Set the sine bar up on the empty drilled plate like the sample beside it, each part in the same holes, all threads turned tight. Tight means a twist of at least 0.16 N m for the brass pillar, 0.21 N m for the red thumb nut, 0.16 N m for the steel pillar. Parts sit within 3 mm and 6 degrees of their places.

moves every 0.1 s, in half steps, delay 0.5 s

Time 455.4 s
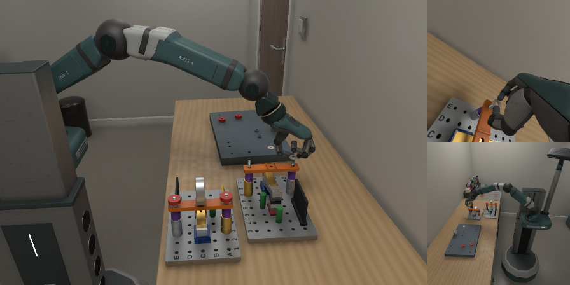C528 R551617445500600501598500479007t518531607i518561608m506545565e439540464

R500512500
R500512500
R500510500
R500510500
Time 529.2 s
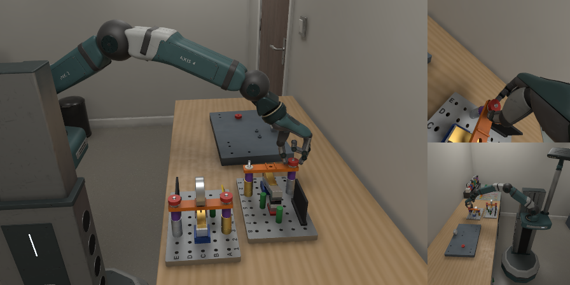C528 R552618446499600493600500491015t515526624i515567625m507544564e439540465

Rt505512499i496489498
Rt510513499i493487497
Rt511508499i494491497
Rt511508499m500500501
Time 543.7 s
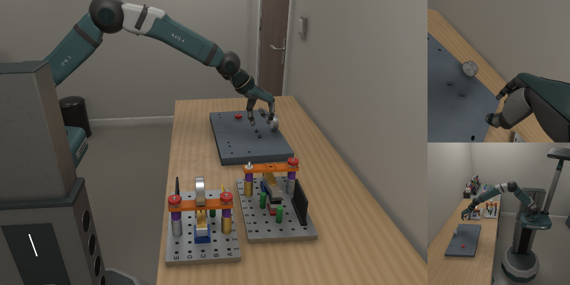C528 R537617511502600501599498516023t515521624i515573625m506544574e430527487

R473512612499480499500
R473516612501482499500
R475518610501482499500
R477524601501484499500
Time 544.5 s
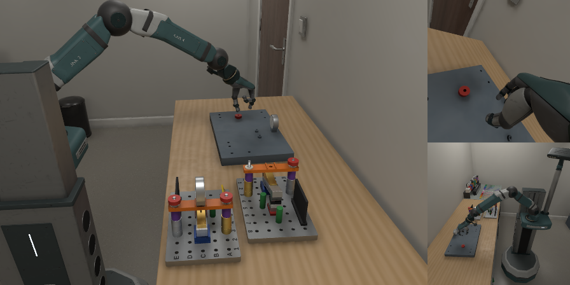C528 R527622557502600501590497543023t515521624i515573625m506544574e429532505

R498518504500500500500
R499508501
hold
hold
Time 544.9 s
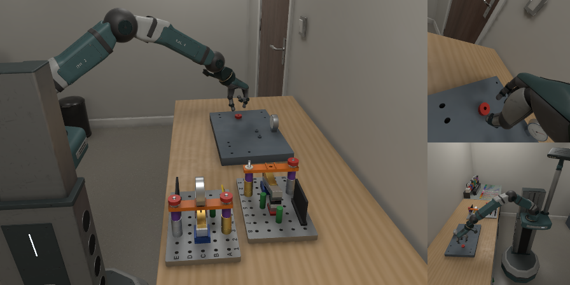C528 R523629572503600501586497551023t515521624i515573625m506544574e430538513

hold
R500506500
R500514500
R500518500
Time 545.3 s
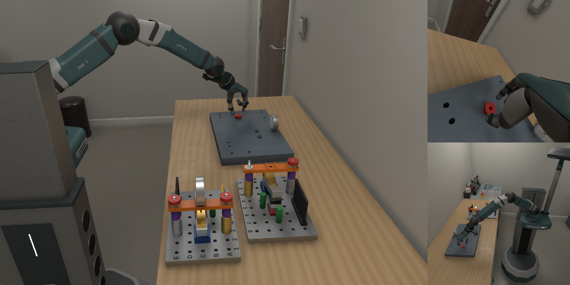C528 R523632573503600502586497551023t515521624i515573625m506544574e431541514

R500518500
R500516500
R500514500
R500508500
hold
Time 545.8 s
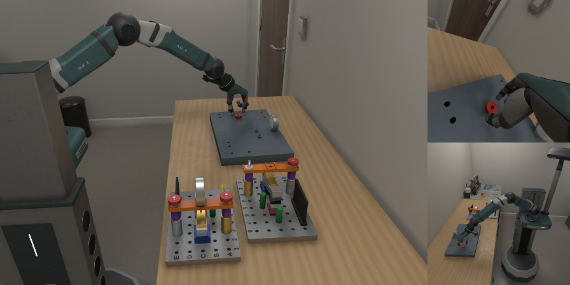C528 R523634573503600502586497551023t515521624i515573625m506544574e431541515

R500500500
hold
Rt500505500i500495500
hold
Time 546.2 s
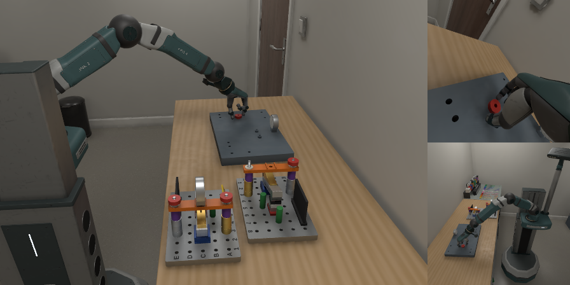C528 R523638573503600502586497551023t515521624i515573625m506544574e432543515

Rt500505500i500495500
Rt500504500i500495500
Rt500504500i500495500
Rt500504500i500498500
Rt500503499i500497499
Rt500507498i501493498m500500498
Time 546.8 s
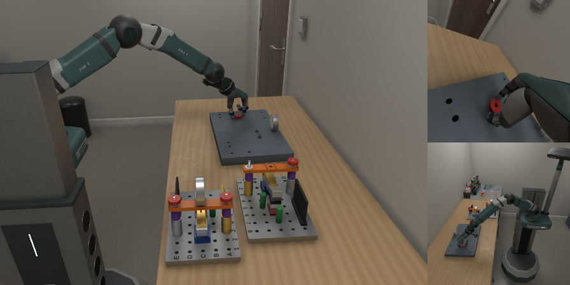C528 R523638573503600502586497551018t515524624i515570625m506543574e432543515

Rt501511497i502488497m500500497
Rm500500497
R500498500t501511497i501488497m500500497
R500488500m500500497
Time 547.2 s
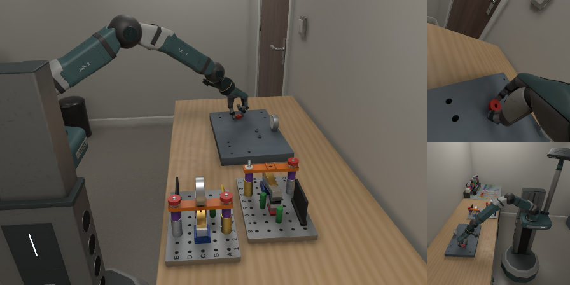C528 R523638573503600502586497551013t515527625i515567626m506544574e432543515

R499478496m500500497
R498468480500502500500
R500464460500506500500i502489497m500500497
R500462433500510500500
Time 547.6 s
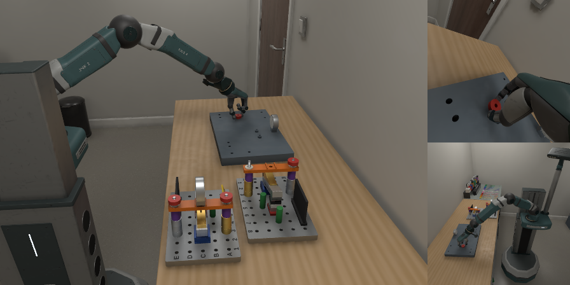C528 R523638573503600502586497551012t515528624i516566625m507544571e432543515

R500466412500512500500m500500497
R498468398500514500500
R498472392500516500500m500501498
R501474390499518501500
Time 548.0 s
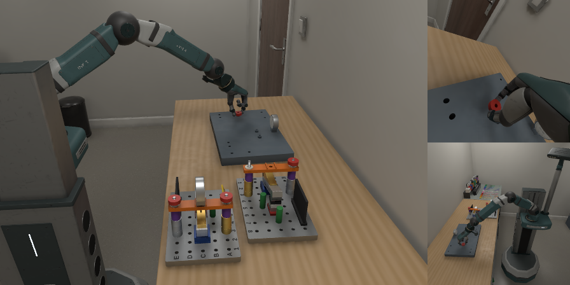C528 R523633570503600502587497550012t515528624i515566625m507544568e431540514

R501476390499518501500
R500476388499518501500
R500476388499518501500
R500476388500518500500
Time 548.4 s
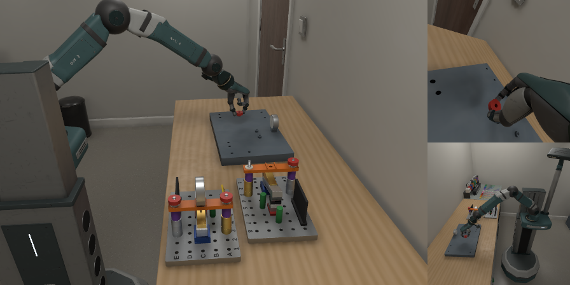C528 R523626552504600502591496541012t515528624i515566625m507544565e427531505

R500476388500518500500
R500476388499518501500
R500476388499520501500
R500476388500520500500
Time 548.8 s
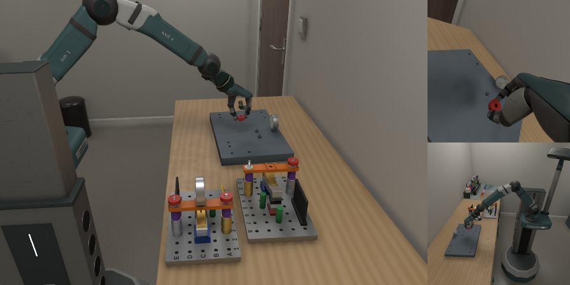C528 R522621529503600501596497529012t515528624i515566625m507545564e423523495

R498476387500520500500
R498476387500520500500
R498476387499520501500
R500474388499520501500
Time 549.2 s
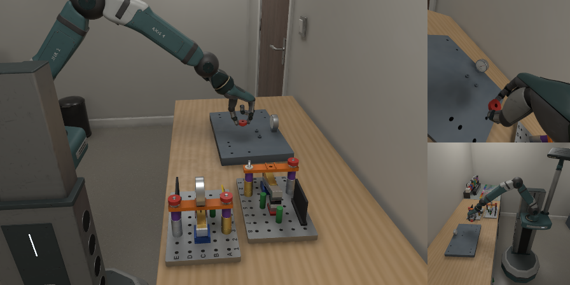C528 R522616506503600501599497516012t515528624i515566625m507545564e419518487

R500476388500520500500
R498480387499520499500
R498482387499520499500
R499490397500518500500
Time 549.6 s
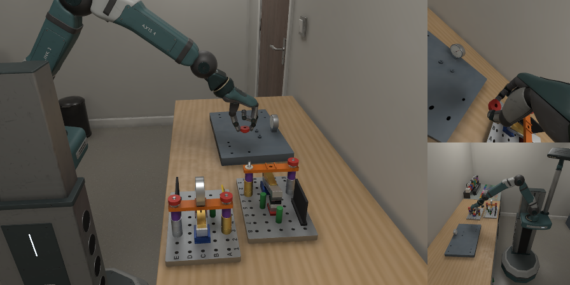C528 R522611483503600500600497501012t515528624i515566625m507545564e415515479

R498502413499516501500
R498520443
R499532472500504500500
R499528490
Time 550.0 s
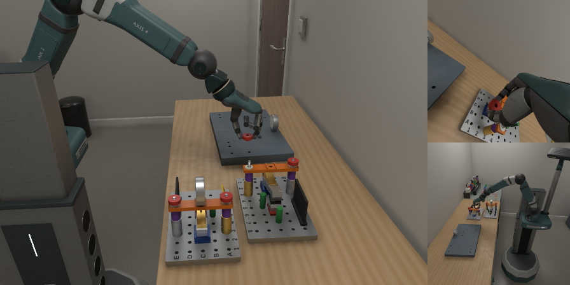C528 R522606460504600500599496486012t515528624i515566625m507545564e413514472

R499514496499500499500
R499506499
hold
hold
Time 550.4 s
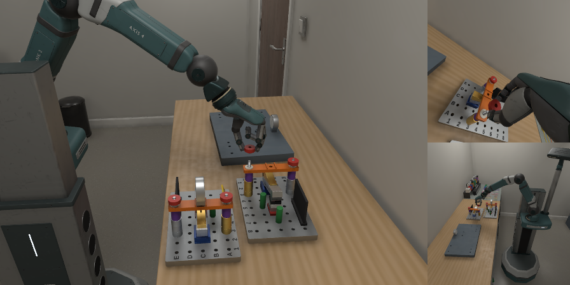C528 R522608445503600499597497477012t515528624i515566625m507545564e414515467

hold
hold
R500502500
R499506501
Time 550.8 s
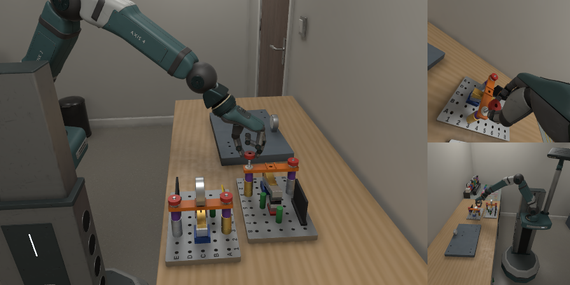C528 R522611445504600499597496477012t515528624i515566625m507545564e416516466

R499510501501500501500
R499510501
R500510500
R500510500
R500510500
R500512500
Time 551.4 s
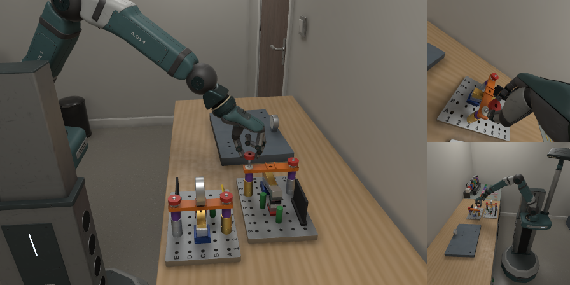C528 R522612445504600499597496477012t515528624i515566625m507545564e416516466

R500512500
R500510500
R500508500
hold
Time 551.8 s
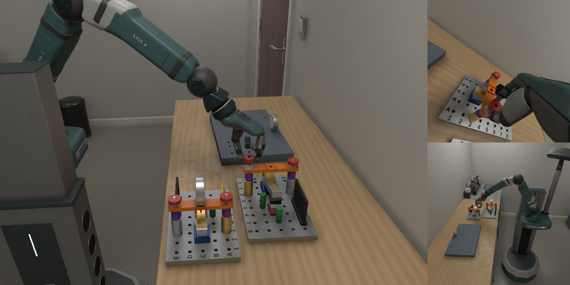C528 R521614445503600499597497477012t515528624i515566625m507545564e417517466

hold
Rt501508498i501491498m500500499
Rt500503499i500497499
Rt500499500i500501500m500500501
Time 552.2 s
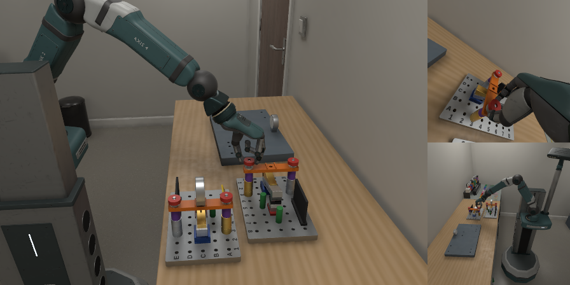C528 R522616445503600499597497477012t515528624i515566625m507545564e418518466

Rt500497500i500503500m500500501
Rt500496500i500504500
hold
Rm500499502
Rt500499500i500501500m500499505
R499498501m500499507
R490500509500498503500t500499500m500500506
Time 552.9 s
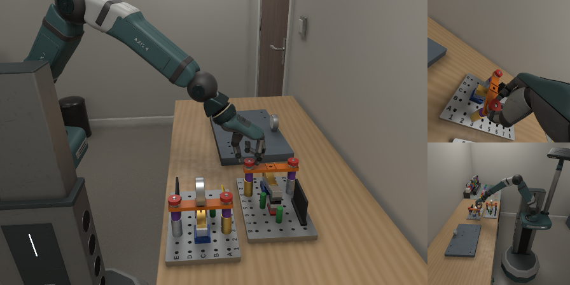C528 R521617445503600499597497477015t515526624i515568625m507545564e418518466

R481502514501498507500m500500505
R483502499501502504500m500500502
R484502479501504501500m499500502
R483502469501506501500i501494500
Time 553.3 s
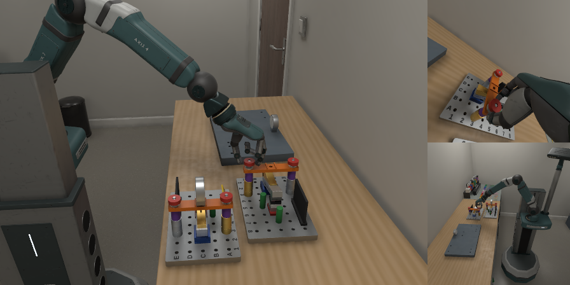C528 R521617445503600499597497477019t515523624i515571625m507544566e418518466

R488500465501506501500i500492499m500500501
R517500471500504500500i500491499
R548500482i500497500
R544502504500498500500i500501500
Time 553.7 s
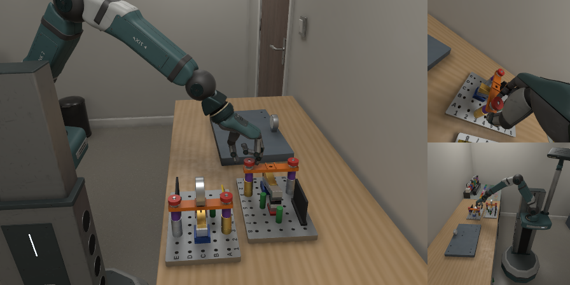C528 R519617446501600500597499477022t515523624i515577626m507543573e417517466

R523500525500494500500
R506498537500492500500
R509498540500492500500i500501500
R513500539500494500500t507504500
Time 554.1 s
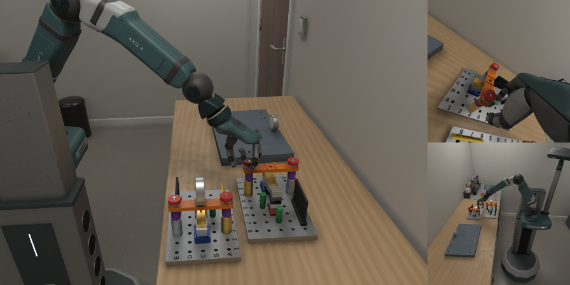C528 R519617440500600500596500473019t515523624i515570625m506543574e418518464

R509500537501494499500t508507500
R479500527t506509500
R451500514t501503500
R456498493500502500500t498500500
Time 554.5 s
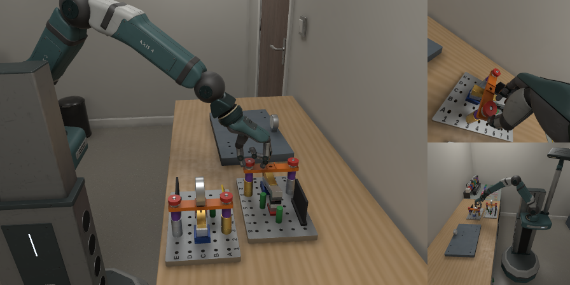C528 R524617443500600500597500476023t510519624i515571625m506543574e421521465

R482498473500506500500
R495502464500508500500
R490502458500508500500t499499500
R483500459501508501500i499496500
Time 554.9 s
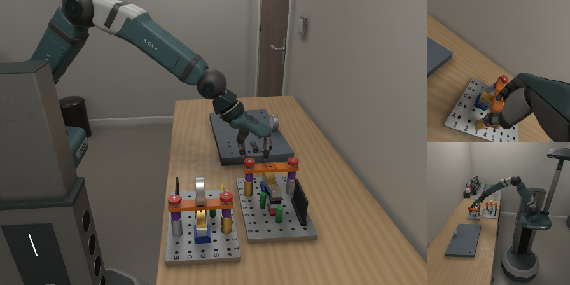C528 R524617450500600500598500480020t517523624i515571625m506543574e421519467

R487500464500506503500i499492499
R519500470i500492499
R548500479i500497500
R542502503500498500500i500501500
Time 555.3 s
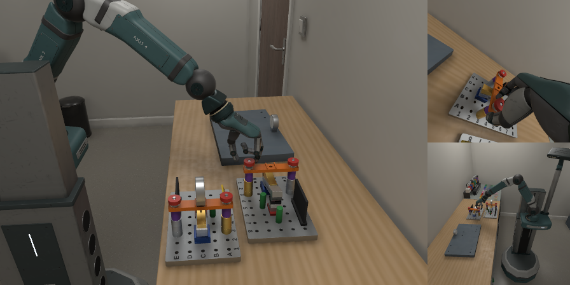C528 R519617447501600500597499477021t516523624i516575626m506543574e417517467

R521500527500496497500
R508498539500494497500
R509498540500492500500
R513500539500492500500t506505500
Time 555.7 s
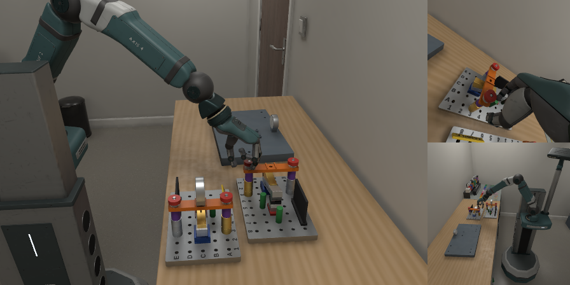C528 R519617440500600500596500474020t515522624i515571625m506543574e418518464

R509500537500494500500t507508500
R479500527t505509499
R451500514t501503499
R456498493500504500500t498499500
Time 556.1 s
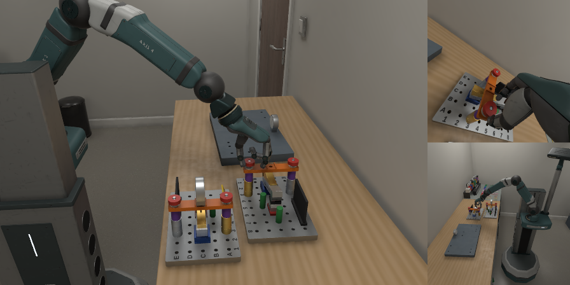C528 R524617443500600500597500476024t510518624i515571625m506543574e421520465

R482498473500506500500
R495502464500506500500
R490502458500508500500
R483500459500508500500i499496500
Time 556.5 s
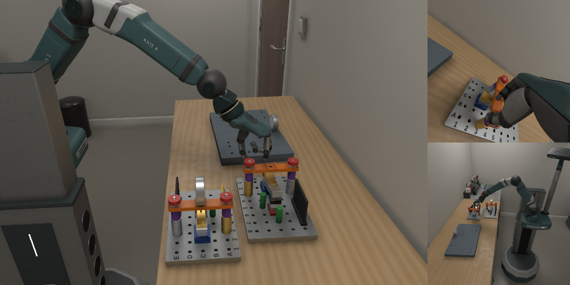C528 R524617450499600500598501480019t517523624i515572625m506543574e421519467

R487500464501506501500i500492500
R519500470i500491500
R548500479i500497500
R544502501500498500500i500501500
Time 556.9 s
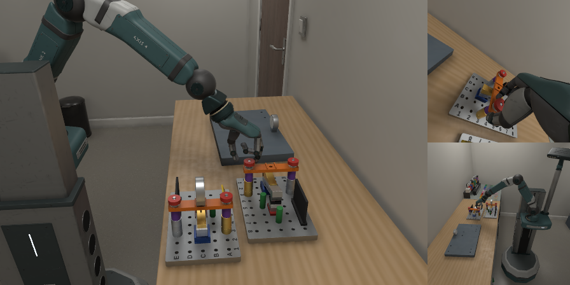C528 R519617447500600500597500478022t515522624i516575626m506543574e417517467

R520500525500494500500
R508498539499492499500
R509500540499492499500t504501500
R513500542500494500500t507504500
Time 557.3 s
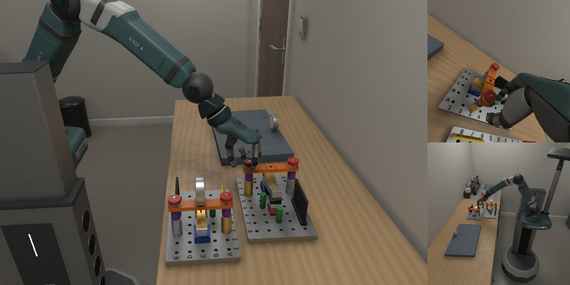C528 R519617440500600500596500473020t515522624i515570626m506543574e418518464

R509500537501494499500t508508500
R479500527t505509499
R451498514500500500500t500503500
R456496493500504500500t498499500
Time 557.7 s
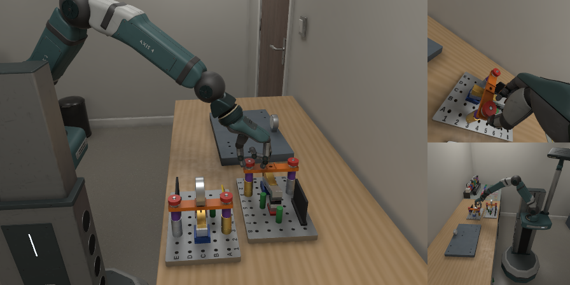C528 R524617443500600500597500477024t510519624i515571626m506543574e421521465

R482500473500506500500
R495502464501506501500
R490502458501508501500
R483502459500508500500i499495499
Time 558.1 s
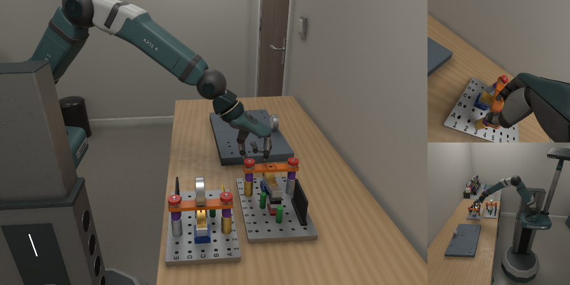C528 R524617450500600500598500481019t517523624i515571626m506543574e421519467

R487502464500506500500
R519500470i500492499
R548500479i501497500
R542502503501498501500i501500500
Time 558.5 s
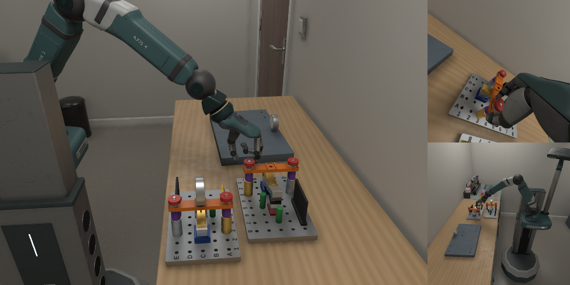C528 R519617447500600500597500478022t515522624i516575626m506543574e417517467

R521500527500494500500i500501500
R508498539499492499500
R509498540500492500500
R513500539500494500500t506505500
